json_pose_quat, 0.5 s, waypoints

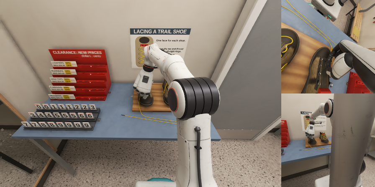R 646 137 83, 45 7 -89, -87 26 -41, 0, tips 25 57 154, 27 75 156, 10 64 89, -14 60 80, -31 59 73. Base. Camera 27 158 587, 78 1 -63, 2 -100 0
{"arm": {"position": [0.646, 0.137, 0.083], "rotation": [0.203, -0.596, 0.769, -0.111], "gripper": 0.000, "thumb": [0.025, 0.057, 0.154], "index": [0.027, 0.075, 0.156], "middle": [0.010, 0.064, 0.089], "ring": [-0.014, 0.060, 0.080], "little": [-0.031, 0.059, 0.073]}, "base": [0.000, 0.000, 0.000]}

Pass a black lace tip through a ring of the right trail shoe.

{"arm": {"position": [0.645, 0.130, 0.081], "rotation": [0.203, -0.597, 0.768, -0.111], "thumb": [0.028, 0.076, 0.143], "index": [0.031, 0.057, 0.145], "middle": [0.009, 0.063, 0.089], "little": [-0.030, 0.059, 0.073]}}
